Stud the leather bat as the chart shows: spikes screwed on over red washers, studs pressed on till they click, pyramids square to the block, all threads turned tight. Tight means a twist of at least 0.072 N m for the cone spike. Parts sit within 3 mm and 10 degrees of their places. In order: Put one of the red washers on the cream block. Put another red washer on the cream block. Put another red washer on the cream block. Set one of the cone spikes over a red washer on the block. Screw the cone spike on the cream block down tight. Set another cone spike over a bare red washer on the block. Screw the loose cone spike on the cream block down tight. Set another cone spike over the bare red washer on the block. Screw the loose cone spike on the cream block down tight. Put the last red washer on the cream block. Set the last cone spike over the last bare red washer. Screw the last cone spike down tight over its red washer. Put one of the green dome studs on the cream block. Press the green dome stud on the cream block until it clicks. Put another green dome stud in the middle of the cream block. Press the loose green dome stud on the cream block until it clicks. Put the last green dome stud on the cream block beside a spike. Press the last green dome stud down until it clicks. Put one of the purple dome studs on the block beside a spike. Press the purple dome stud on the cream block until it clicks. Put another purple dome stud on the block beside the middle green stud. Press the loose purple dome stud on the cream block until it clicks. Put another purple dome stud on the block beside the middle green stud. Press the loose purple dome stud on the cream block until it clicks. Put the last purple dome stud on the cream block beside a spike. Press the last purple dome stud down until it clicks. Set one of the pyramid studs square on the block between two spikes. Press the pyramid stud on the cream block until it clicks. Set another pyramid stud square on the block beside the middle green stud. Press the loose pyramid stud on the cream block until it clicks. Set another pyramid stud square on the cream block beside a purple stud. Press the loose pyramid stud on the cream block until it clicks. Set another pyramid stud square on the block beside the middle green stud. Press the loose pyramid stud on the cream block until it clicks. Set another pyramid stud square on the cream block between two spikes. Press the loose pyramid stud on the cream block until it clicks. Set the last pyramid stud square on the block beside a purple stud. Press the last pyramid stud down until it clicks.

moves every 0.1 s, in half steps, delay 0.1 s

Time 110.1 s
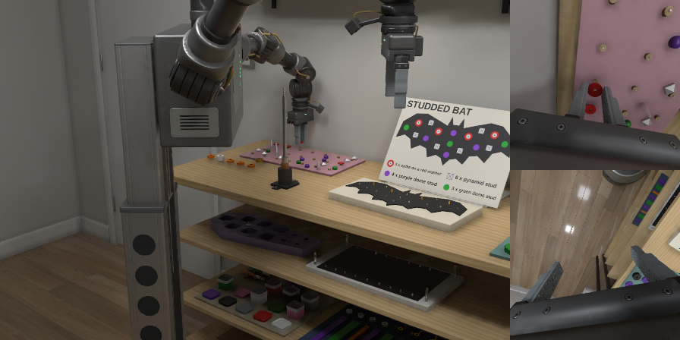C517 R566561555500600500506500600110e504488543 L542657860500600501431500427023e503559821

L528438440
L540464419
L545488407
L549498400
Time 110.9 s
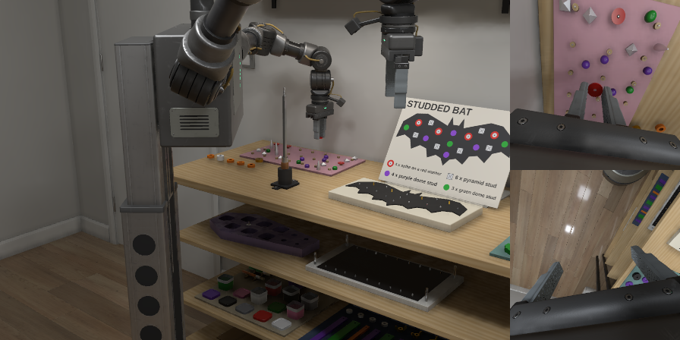C517 R566561555500600500506500600110e504488543 L560648824500600501431500427023e505555820

L546500403
L547500401
L546500403
L549498402
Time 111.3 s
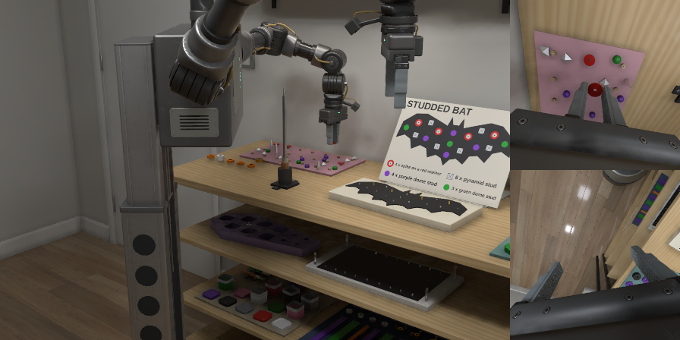C517 R566561555500600500506500600110e504488543 L571648801500600501432500427023e517555815

L548500404e568494463
L547500401
L549500400
L547500401
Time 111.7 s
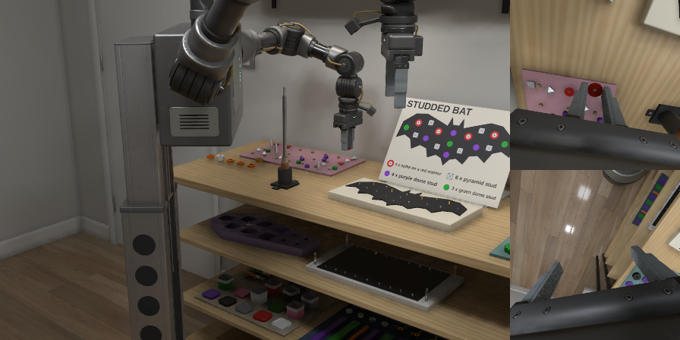C517 R566561555500600500506500600110e504488543 L580648782499600501432500427023e531554807

L548498404
L546500405
L548500404
L548500404e564496428
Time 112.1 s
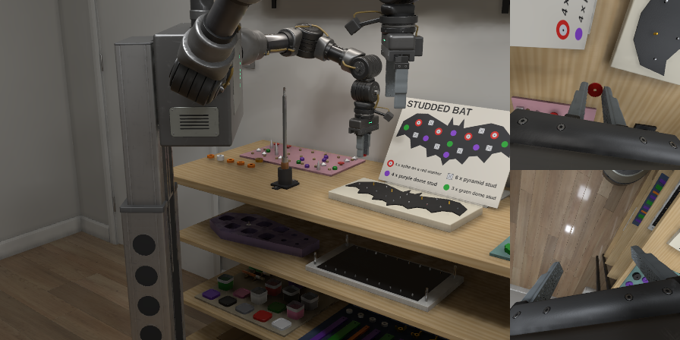C517 R566561555500600500506500600110e504488543 L591648762499600500432500427023e546555794

L547500401
L548498404
L546498403
L546500403
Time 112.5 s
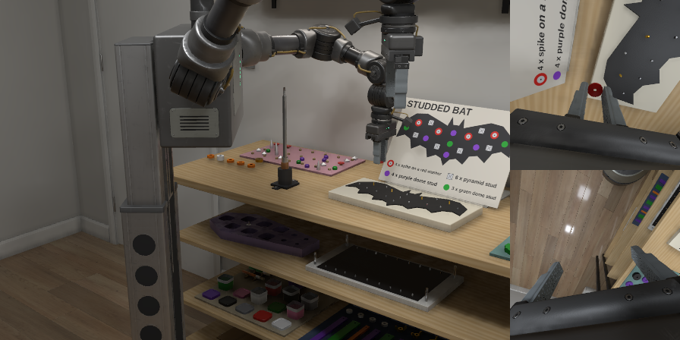C517 R566561555500600500506500600110e504488543 L602648738499600500431500427023e558555776

L546500403
L548500404
L549500402e537494392
Re500500500 L546500403e529492386
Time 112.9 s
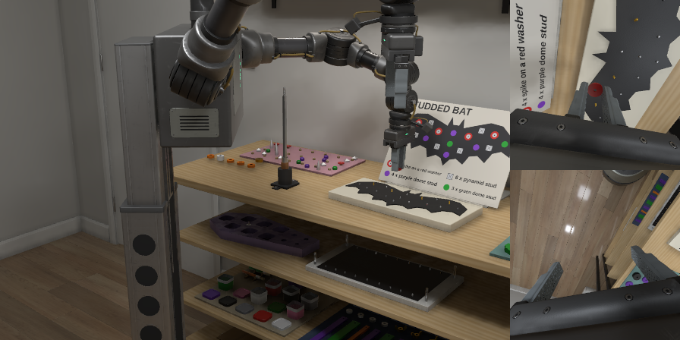C517 R566561555500600500506500600110e504489544 L611649720499600500432499427023e567556755

L546498405
L541504414
L533516431
L522522458
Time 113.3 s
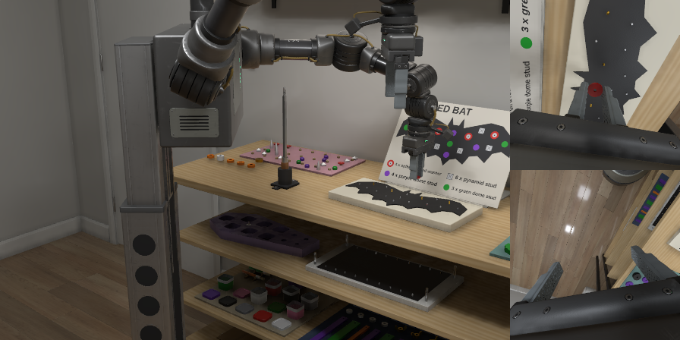C517 R566561555500600500506500600110e504488543 L620650701499600500431500427023e570558730

L511524481
L504516495
hold
hold
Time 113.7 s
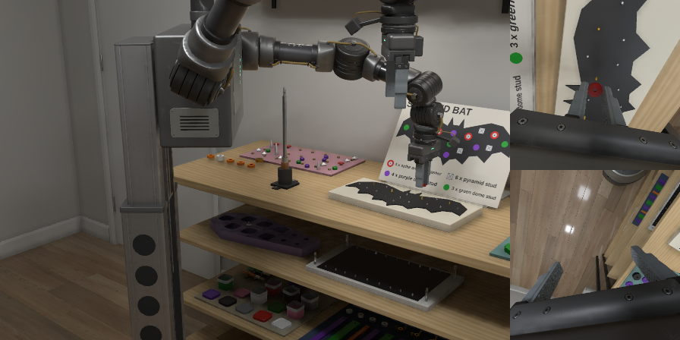C517 R566561555500600500506500600110e504488543 L621653700500600500431500427023e570562725

hold
L498510499
L500522497
L500532497
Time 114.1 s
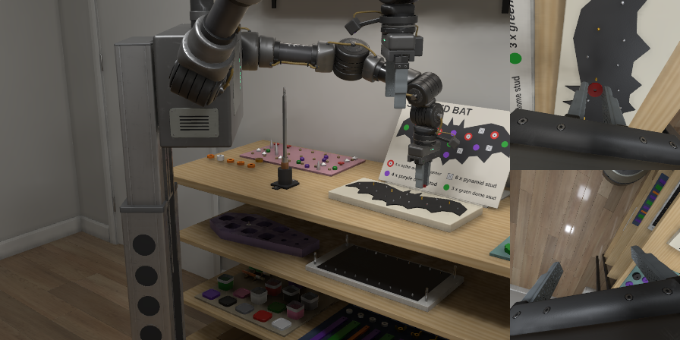C517 R566561555500600500506500600110e504488543 L621656699500600500431500427023e570563724

L500534497
L498528499
L500518500
L500514500
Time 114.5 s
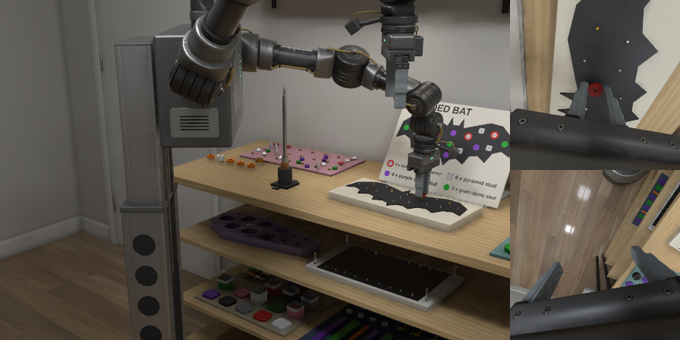C517 R566561555500600500506500600110e504488543 L621661699500600500431500427023e569568721

L500510500
hold
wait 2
L499502502
L499506502
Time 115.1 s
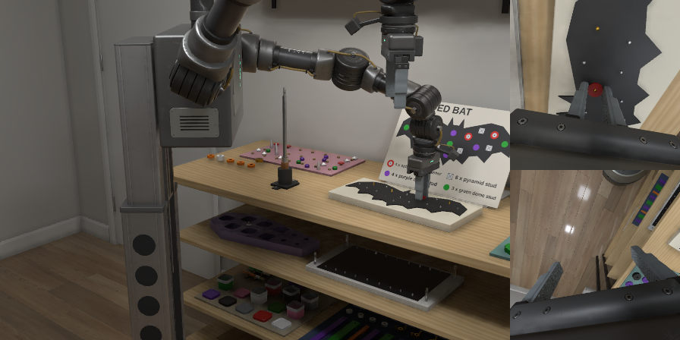C517 R566561555500600500506500600110e504488543 L621662699500600500431500427023e569569721

L500508500
L500506500
L500504500
hold
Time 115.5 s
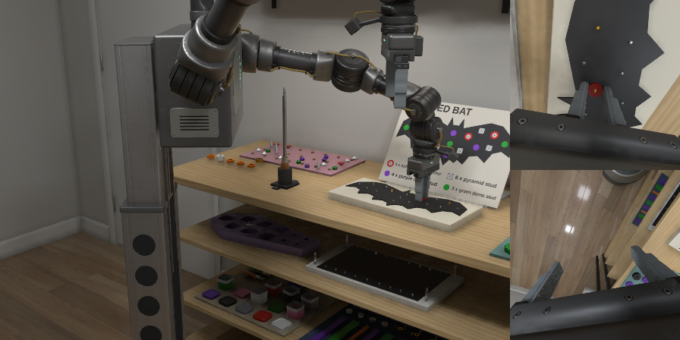C517 R566561555500600500506500600110e504488543 L621664699500600500431500427023e568570720

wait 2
L500500500
L500500500500500500510
L500500500500500500509
hold
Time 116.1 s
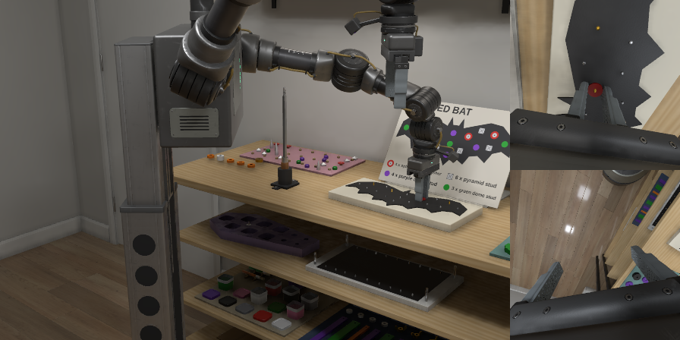C517 R566561555500600500506500600110e504488543 L621664699500600500431500427031e568570720

hold
hold
hold
L500486500
L499468502
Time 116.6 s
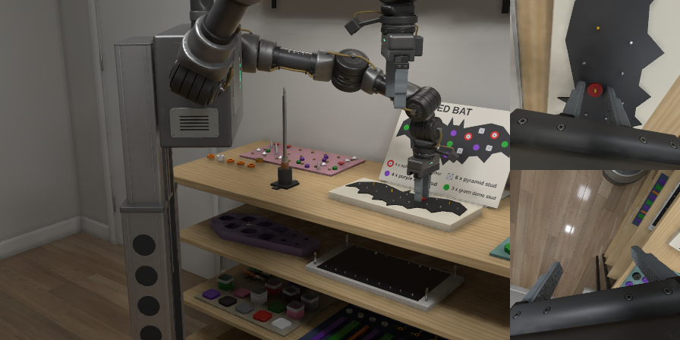C517 R566561555500600500506500600110e504488543 L621663699500600500431500427032e569569721

L496444507500498500500
L490432518500492500500
L475440545500482500500
L462460573500470500500
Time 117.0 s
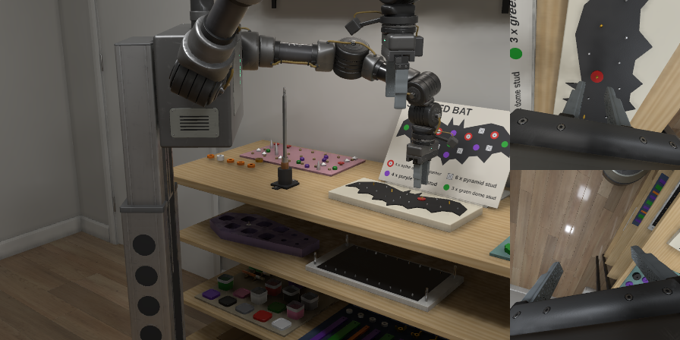C517 R566561554500600500506500600110e504488543 L617650705500600501438501421032e570559733

L455480590499464502500e487476623
L451494595499462502500e483478616
L451502592499462502500
L452502590500462500500
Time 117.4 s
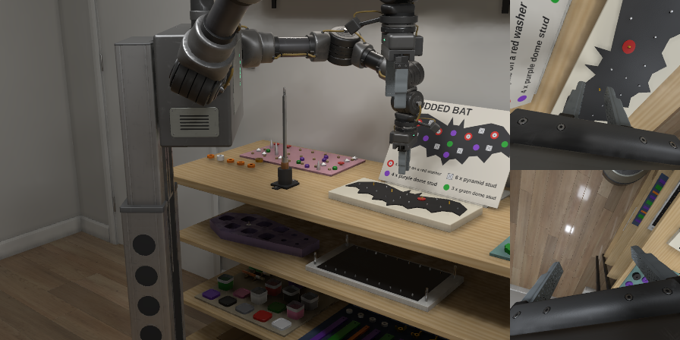C517 R566561555500600500506500600110e504488543 L607648725500600500463500407032e566555758

L451500592500460500500
L451500592499460502500
L449500594500462503500
L451500592502462501500
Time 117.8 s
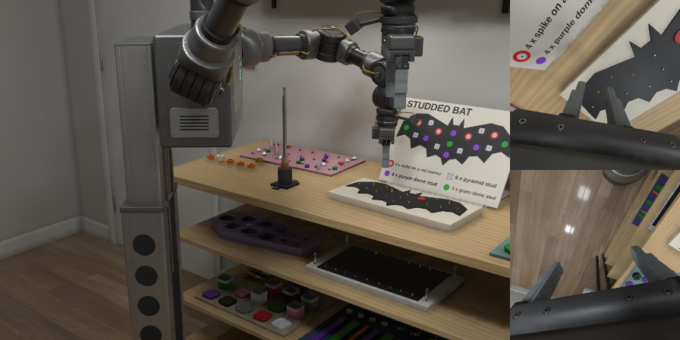C517 R566561555500600500506500600110e504488543 L598648742500600500487500401032e557556779

L452500590500462500500
L452500590500462500500
L452500590500462500500
L452500590500462500500e439496566
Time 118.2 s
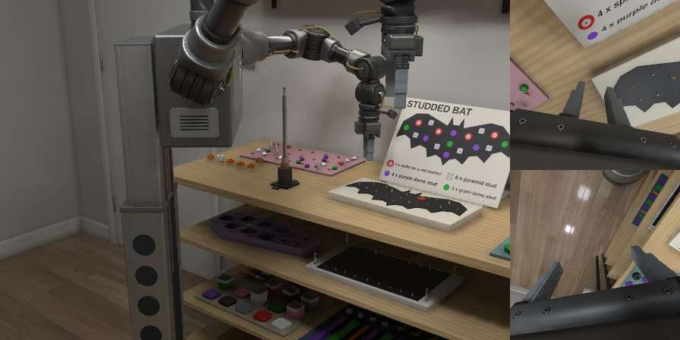C517 R566561555500600500506500600110e504488543 L588648761501600500516500401032e544556796

L451500592499462502500e434494562
L452500590499462502500
L452500590500462500500
L451500592502462501500
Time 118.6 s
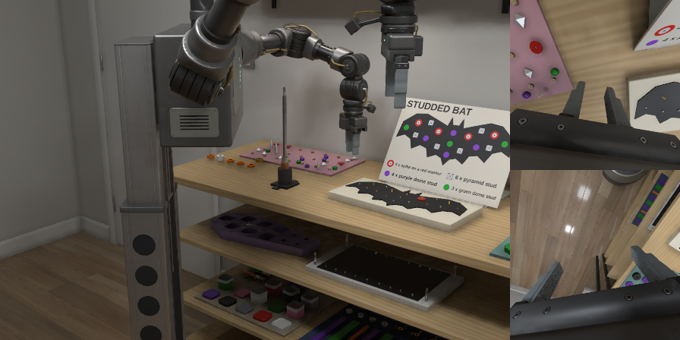C517 R566561555500600500506500600110e504488543 L578648781500600500543499410032e529556808

L452500590502462501500
L452500590500462500500
L451500592500462500500
L451500592500462500500
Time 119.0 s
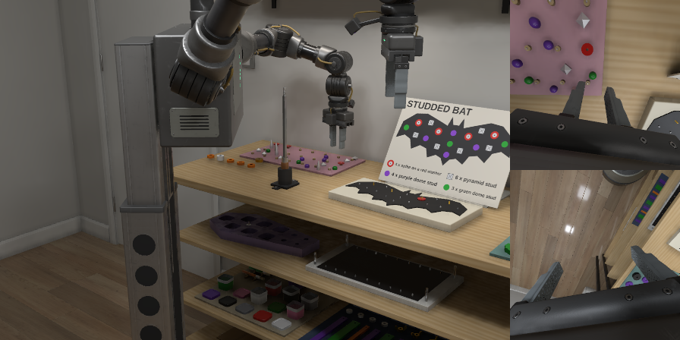C517 R566561555500600500506500600110e504488543 L567648800500600500566500425032e514556817

L454500592502462501500
L454498592502462501500
L452498590500462500500
L452500590500462500500
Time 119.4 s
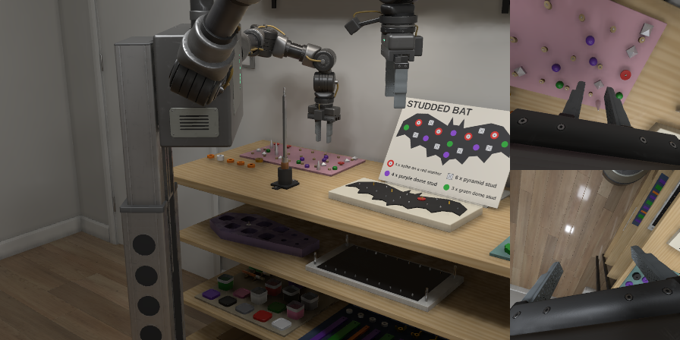C517 R566561555500600500506500600110e504488543 L557648820500600500585500447032e501557821

L452500590501462498500
L451500592501462498500
L452500590502462501500
L452500590502462501500
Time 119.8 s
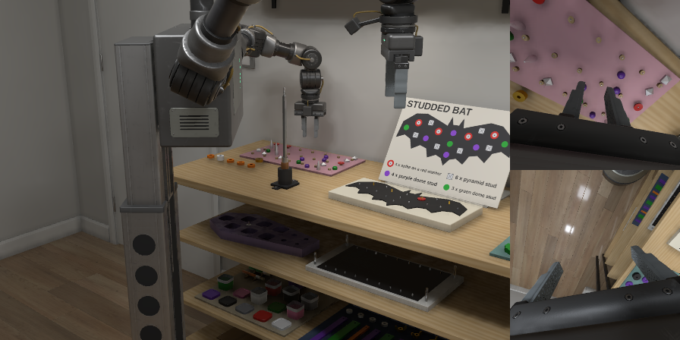C517 R566561555500600500506500600110e504488543 L547648839500600500596500473032e493557823

L452500590500462500500
L451500592500460500500
L454500592502462501500
L455506587502464501500
